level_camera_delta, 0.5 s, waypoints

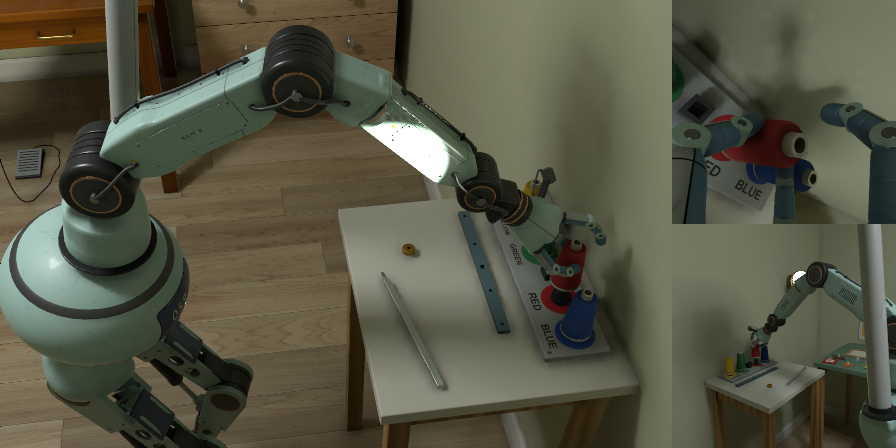R 420 1054 986, 77 64 0, 29 -34 -89, 52, tips 0 -29 146, 39 22 147, -24 15 148. Base. Camera 1198, 0 71 71, 100 0 0

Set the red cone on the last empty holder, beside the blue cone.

R500538500499500500485t500510497i500500500m511486494 B500500500
